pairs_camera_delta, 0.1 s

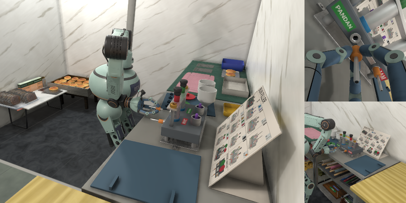R 26 38 1103, 94 19 -29, -27 -11 -96, 13, tips 0 -13 146, 14 8 146, -12 7 146. Base. Camera 543, 5 -91 -41

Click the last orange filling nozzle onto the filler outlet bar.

position x=+3 y=+3 z=-1 rotation rx=-0.6 ry=-0.3 rz=-0.1 grip=-13 thumb thumb_x=+0 thumb_y=+19 thumb_z=-12 index index_x=-25 index_y=-14 index_z=-17 middle middle_x=+25 middle_y=-15 middle_z=-18 | base forward=+0 left=+0 turn_left=+0.0
